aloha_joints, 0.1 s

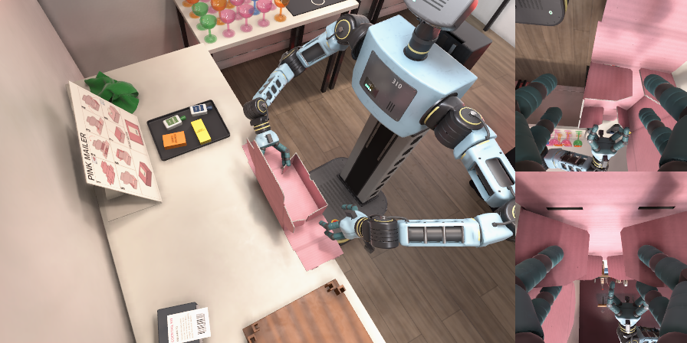R joints 23 35 -33 99 -94 66 32, 466 -49 881, 8 81 -57, -100 10 0, 67, tips 19 -42 131, 19 41 131, -19 44 132, -19 -49 131. L joints 96 79 -111 112 -63 58 26, 417 236 923, 3 -56 -83, 100 8 -2, 78, tips 19 46 131, 19 -48 131, -19 -48 131, -19 47 131. Torso joints 699. Base. Camera 836 417 1886, -26 -42 -87, -86 50 2
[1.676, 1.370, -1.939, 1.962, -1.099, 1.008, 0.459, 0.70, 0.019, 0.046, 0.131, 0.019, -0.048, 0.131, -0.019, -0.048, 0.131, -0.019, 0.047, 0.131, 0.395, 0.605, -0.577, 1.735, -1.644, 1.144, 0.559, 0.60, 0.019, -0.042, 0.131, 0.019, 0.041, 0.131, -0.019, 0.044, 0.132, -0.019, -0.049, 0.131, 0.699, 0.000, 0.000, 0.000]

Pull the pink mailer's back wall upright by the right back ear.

[1.500, 1.540, -1.986, 1.779, -0.663, 0.936, 0.004, 0.54, 0.019, 0.040, 0.131, 0.019, -0.036, 0.131, -0.019, -0.036, 0.131, -0.019, 0.036, 0.131, 0.397, 0.593, -0.587, 1.717, -1.648, 1.141, 0.552, 0.66, 0.019, -0.045, 0.131, 0.019, 0.045, 0.131, -0.019, 0.044, 0.131, -0.019, -0.044, 0.131, 0.698, 0.000, 0.000, 0.000]
